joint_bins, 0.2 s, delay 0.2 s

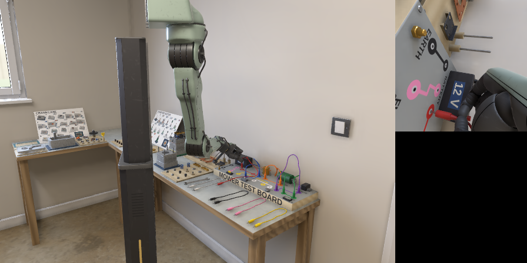R joints -61 12 70 -49 -32 -10, 491 499 88, 81 -12 -57, 14 99 0, 0, tips 23 47 129, 25 62 131, 8 54 75, -14 52 67. Torso joints 799. Base. Camera -58 -1091 671, 16 96 -23, 99 -16 0

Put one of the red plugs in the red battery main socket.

128 128 128 128 128 128 0 128 128 128 128 128 128 128 128 128 128 128 128 128 128 128 128
